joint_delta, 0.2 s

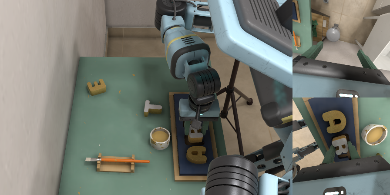R joints 126 13 -91 122 -88 89 20, 340 0 55, 0 -1 -100, 100 -2 0, 40. L joints 35 122 19 95 125 -105 15, 395 478 330, 0 0 -100, 0 100 0, 110. Torso joints 303. Base. Camera 525 749 1016, -3 -68 -73, -100 2 2

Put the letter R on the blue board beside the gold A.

R497500497500496498508499 B500500500
